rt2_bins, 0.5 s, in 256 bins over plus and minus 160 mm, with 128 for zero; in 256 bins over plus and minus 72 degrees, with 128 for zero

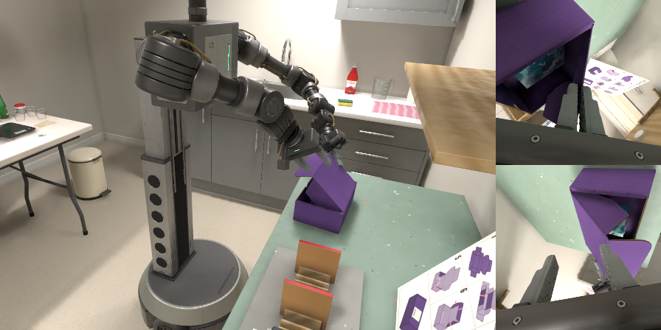R 554 -232 1088, 51 50 -70, -84 10 -54, 54. L 602 -4 993, 45 -77 -46, 63 -8 77, 5. Base. Camera 650 -1079 1491, -30 84 -45, 93 36 5

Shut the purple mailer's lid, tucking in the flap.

0 127 208 144 125 135 125 129 128 128 128 128 128 128 255 128 128 128
